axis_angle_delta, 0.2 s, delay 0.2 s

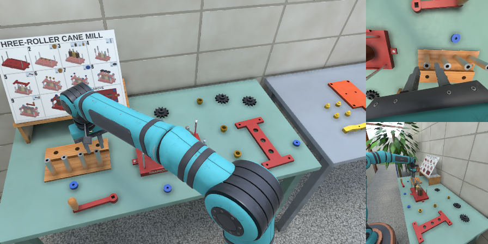R 764 128 118, 0 0 -100, 17 98 0, 37. Camera 127 289 869, 51 -47 -72, -65 -76 4

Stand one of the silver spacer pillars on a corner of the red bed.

position: 0.0 -0.1 -1.0; rotation: 0.63 -0.34 0.69 0.1
